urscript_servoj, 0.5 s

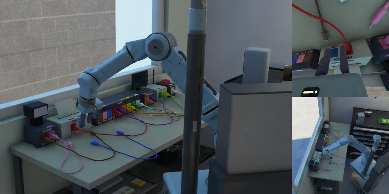R joints -51 39 7 87 -25 47 13, 425 497 67, 20 16 -97, -63 78 0, 24. Torso joints 403. Base. Camera -1134 526 651, 94 -17 -29, -18 -98 1
servoj([-0.8820, 0.6724, 0.1216, 1.5203, -0.4443, 0.8270, 0.2247])
rq_move(168)
set_torso([0.403])
set_base([0.000, 0.000, 0.0000])

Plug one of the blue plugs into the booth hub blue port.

servoj([-0.7900, 0.4870, 0.0774, 1.8841, -0.3827, 0.6180, 0.3238])
set_base([0.000, 0.000, -0.0001])
